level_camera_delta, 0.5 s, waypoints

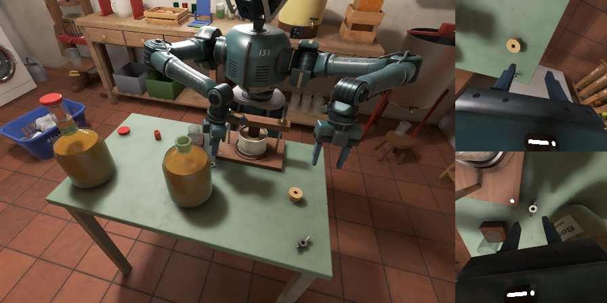R -42 546 591, -14 99 -2, 19 1 -98, 44. L 301 472 453, -4 97 -24, 99 0 -17, 60. Base. Camera 1400, 1 69 72, 100 -2 0

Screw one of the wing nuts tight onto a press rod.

R497560494499508502500 L500500500 B500500500
